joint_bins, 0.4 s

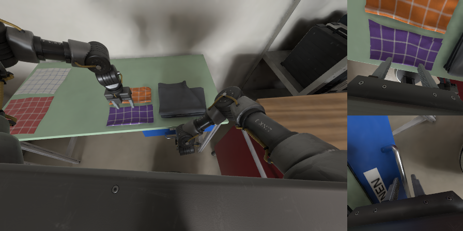R joints 67 -6 -135 95 -52 -62 95, 426 -29 701, 59 8 -81, -80 -11 -59, 32. L joints 103 36 -125 106 -61 3 -14, 504 289 914, 0 0 -100, 14 -99 0, 70. Torso joints 770. Base. Head 3 58. Camera 119 4 1452, 53 3 -85, 5 -100 0

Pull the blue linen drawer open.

128 128 128 128 128 128 128 0 128 128 128 128 128 128 128 162 128 128 128 128 128 128
